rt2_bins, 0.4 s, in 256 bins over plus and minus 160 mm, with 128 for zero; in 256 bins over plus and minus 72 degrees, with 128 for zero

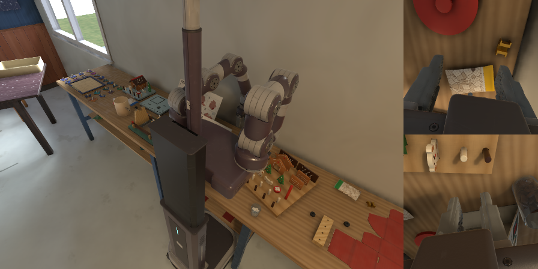R 258 -133 166, 1 20 -98, -100 0 -1, 25. L 518 117 147, -2 0 -100, 99 -12 -2, 66. Base. Camera -478 -413 993, 56 50 -65, 67 -74 0

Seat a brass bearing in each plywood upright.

0 128 128 128 128 128 128 187 163 117 79 129 128 124 76 128 128 128
